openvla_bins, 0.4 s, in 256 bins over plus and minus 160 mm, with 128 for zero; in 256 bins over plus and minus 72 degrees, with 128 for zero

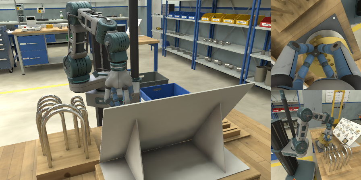R -61 68 888, 2 93 37, 85 -21 48, 21, tips 0 -21 157, 20 0 157, 0 20 158, -21 0 157. Base. Camera 561, -2 -93 -37

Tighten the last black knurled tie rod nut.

127 128 128 130 211 161 7 128 134 125 119 128 123 128 119 123 137 128 123 128 128 128
